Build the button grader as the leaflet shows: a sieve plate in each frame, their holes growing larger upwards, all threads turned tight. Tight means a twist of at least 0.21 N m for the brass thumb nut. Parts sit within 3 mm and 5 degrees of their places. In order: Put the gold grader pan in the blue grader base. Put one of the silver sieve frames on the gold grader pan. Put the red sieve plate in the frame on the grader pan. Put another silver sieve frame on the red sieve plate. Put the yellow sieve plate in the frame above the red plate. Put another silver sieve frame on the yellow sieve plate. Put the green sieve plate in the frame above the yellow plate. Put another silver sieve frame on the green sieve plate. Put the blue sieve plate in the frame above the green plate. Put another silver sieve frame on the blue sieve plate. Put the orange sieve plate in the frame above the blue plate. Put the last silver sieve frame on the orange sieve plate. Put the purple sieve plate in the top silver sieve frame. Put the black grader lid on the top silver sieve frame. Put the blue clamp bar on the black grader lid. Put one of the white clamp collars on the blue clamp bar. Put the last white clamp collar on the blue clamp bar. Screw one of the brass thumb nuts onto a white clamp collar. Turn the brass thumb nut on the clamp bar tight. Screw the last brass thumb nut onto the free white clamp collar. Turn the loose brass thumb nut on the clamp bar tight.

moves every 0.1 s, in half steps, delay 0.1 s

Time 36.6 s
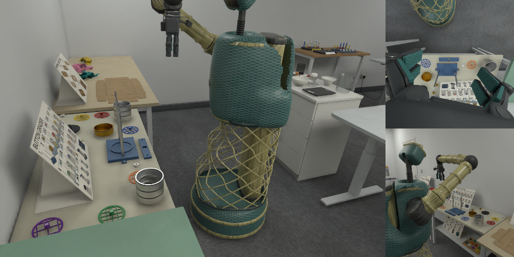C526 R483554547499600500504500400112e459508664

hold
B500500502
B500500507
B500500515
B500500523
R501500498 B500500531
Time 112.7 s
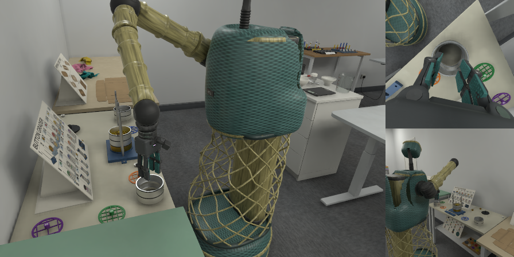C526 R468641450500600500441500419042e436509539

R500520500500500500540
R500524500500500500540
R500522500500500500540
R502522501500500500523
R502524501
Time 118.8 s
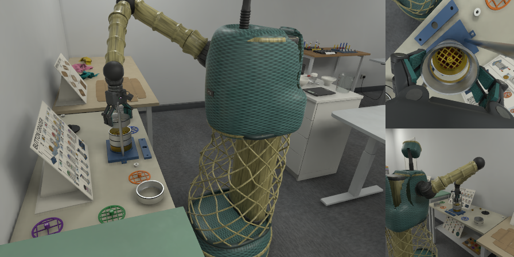C526 R420630532500600500441500419102e418509634

hold
R500516500
R500536500
R500540500
R500534500500498500500
R500524500
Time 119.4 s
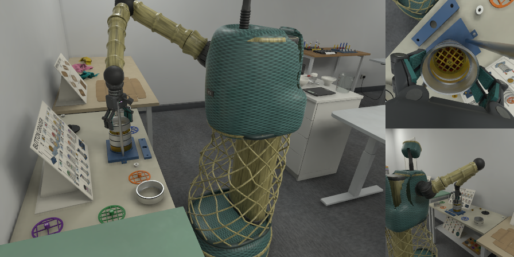C526 R420636532500600500441500419102e416512632

R500516500
R500508500
hold
hold
R501500498500500500510
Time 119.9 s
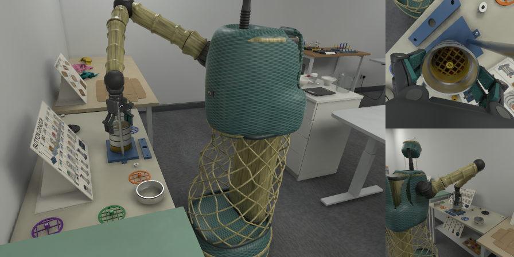C526 R420640532500600500442500419102e415513631

hold
hold
hold
hold
hold
R500476500
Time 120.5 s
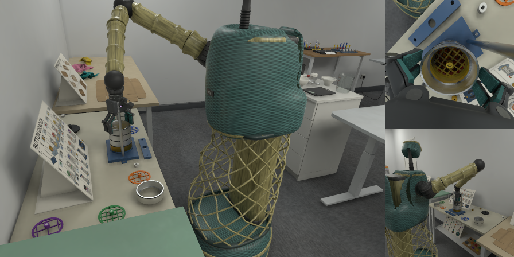C526 R420640532500600500442500419112e415514631

R500448500
R503418500
R501400498
R500390497
R500390497
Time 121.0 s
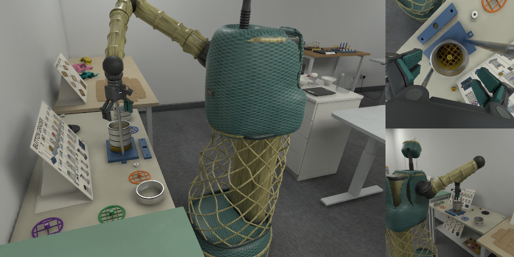C526 R420618532500600500442500419112e421504639

R502390491
R504392480
R506408453
R511432425
R515464405
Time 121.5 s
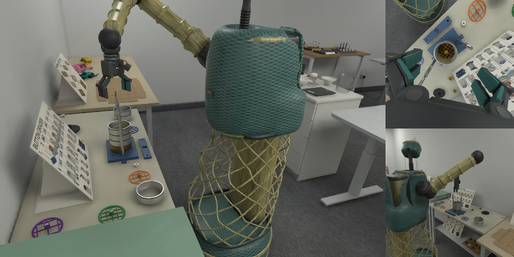C526 R421594526500600500442500419112e427496640

R517492394e494476390
R518514392
R518528392
R518538395
R517544396
